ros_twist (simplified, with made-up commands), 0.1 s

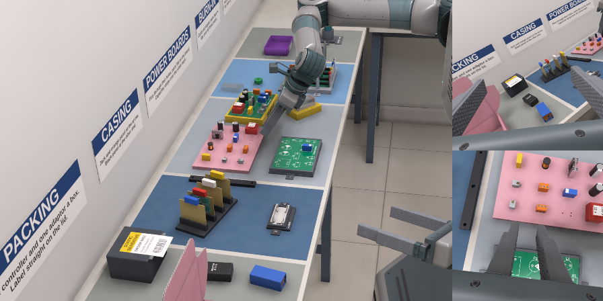R 636 -58 882, 51 -10 -85, -18 -98 1, 27. L 381 593 1038, 82 -57 -7, -57 -77 -28, 128. Base. Camera 549 1652 1871, 11 -84 -53, -99 -8 -7

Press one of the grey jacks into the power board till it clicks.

right_twist: {linear: {x: 0.172, y: 0.050, z: -0.092}, angular: {x: -0.01, y: -0.04, z: -0.02}}
right_gripper: {position: 0.027}
left_twist: {linear: {x: 0.000, y: 0.000, z: 0.000}, angular: {x: 0.00, y: 0.00, z: 0.00}}
left_gripper: {position: 0.128}
cmd_vel: {linear: {x: 0.000, y: 0.000}, angular: {z: 0.00}}
